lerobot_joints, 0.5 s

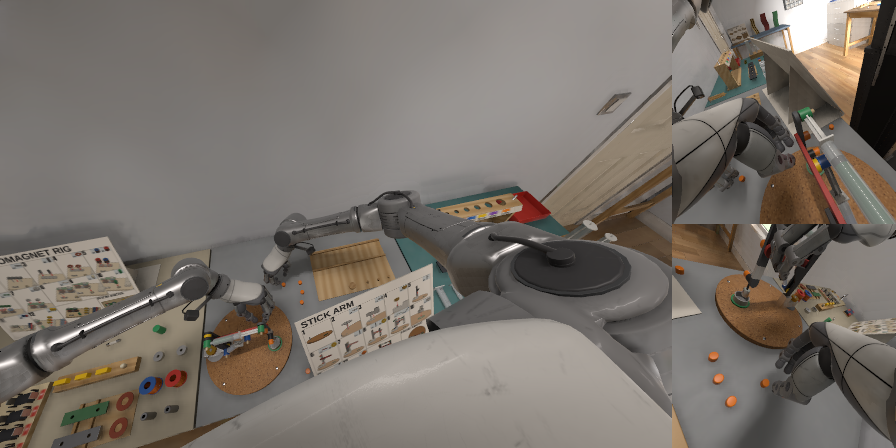R joints 50 24 -78 78 89 -47 -61, 535 11 71, 2 1 -100, -34 94 0, 20, tips 16 33 134, 25 69 136, 7 69 135, -11 44 71. L joints 42 48 -74 114 89 -54 -33, 388 100 161, -31 4 -95, 16 99 -1, 11, tips 16 -37 134, 25 -64 135, 7 -64 135, -11 -65 131. Torso joints 944. Base. Head -24 52. Camera 126 -29 856, 56 -25 -79, -41 -91 0
{"right_j1.pos": 49.7, "right_j2.pos": 24.5, "right_j3.pos": -77.6, "right_j4.pos": 78.3, "right_j5.pos": 89.4, "right_j6.pos": -46.9, "right_j7.pos": -61.5, "right_grip.pos": 19, "right_thumb_x.pos": 15.6, "right_thumb_y.pos": 32.9, "right_thumb_z.pos": 134.2, "right_index_x.pos": 25.3, "right_index_y.pos": 68.9, "right_index_z.pos": 135.6, "right_middle_x.pos": 6.8, "right_middle_y.pos": 68.9, "right_middle_z.pos": 135.2, "right_ring_x.pos": -10.6, "right_ring_y.pos": 43.5, "right_ring_z.pos": 71.3, "left_j1.pos": 42.0, "left_j2.pos": 48.4, "left_j3.pos": -73.8, "left_j4.pos": 114.3, "left_j5.pos": 89.0, "left_j6.pos": -54.0, "left_j7.pos": -33.4, "left_grip.pos": 10, "left_thumb_x.pos": 16.3, "left_thumb_y.pos": -37.1, "left_thumb_z.pos": 134.3, "left_index_x.pos": 25.2, "left_index_y.pos": -63.9, "left_index_z.pos": 135.3, "left_middle_x.pos": 6.7, "left_middle_y.pos": -64.1, "left_middle_z.pos": 135.3, "left_ring_x.pos": -11.2, "left_ring_y.pos": -64.8, "left_ring_z.pos": 131.4, "t1.pos": 944.3, "forward.pos": 0.0, "left.pos": 0.0, "turn_left.pos": 0.0, "pan.pos": -24.1, "tilt.pos": 52.0}

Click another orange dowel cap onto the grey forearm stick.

{"right_j1.pos": 48.3, "right_j2.pos": 21.2, "right_j3.pos": -77.0, "right_j4.pos": 71.6, "right_j5.pos": 91.4, "right_j6.pos": -47.3, "right_j7.pos": -65.9, "right_grip.pos": 19, "right_thumb_x.pos": 15.7, "right_thumb_y.pos": 32.9, "right_thumb_z.pos": 134.5, "right_index_x.pos": 25.3, "right_index_y.pos": 69.0, "right_index_z.pos": 135.6, "right_middle_x.pos": 6.8, "right_middle_y.pos": 69.0, "right_middle_z.pos": 135.3, "right_ring_x.pos": -10.7, "right_ring_y.pos": 43.8, "right_ring_z.pos": 71.4, "left_j1.pos": 42.0, "left_j2.pos": 48.4, "left_j3.pos": -73.7, "left_j4.pos": 114.3, "left_j5.pos": 89.1, "left_j6.pos": -54.0, "left_j7.pos": -33.5, "left_grip.pos": 10, "left_thumb_x.pos": 16.7, "left_thumb_y.pos": -37.1, "left_thumb_z.pos": 134.3, "left_index_x.pos": 25.3, "left_index_y.pos": -64.3, "left_index_z.pos": 135.3, "left_middle_x.pos": 6.9, "left_middle_y.pos": -64.2, "left_middle_z.pos": 135.0, "left_ring_x.pos": -11.2, "left_ring_y.pos": -65.2, "left_ring_z.pos": 131.4, "t1.pos": 944.4, "forward.pos": 0.1, "left.pos": -0.2, "turn_left.pos": 0.0, "pan.pos": -24.1, "tilt.pos": 52.0}
